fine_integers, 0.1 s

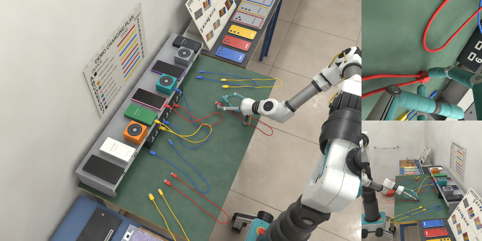R 497 -407 12, 83 -14 -55, 54 -9 84, 46, tips 0 53 154, 15 9 200, -15 8 200. Base. Camera 223 572 1385, 25 -49 -83, -90 -44 -1
49700,-40747,1243,17259,14625,7935,4611,0,5349,15403,1535,854,19989,-1511,847,19964,0,0,0

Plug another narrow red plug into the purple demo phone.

49543,-40773,1222,17360,14970,7870,4626,0,5348,15397,1537,809,20033,-1498,878,19943,6,-12,0
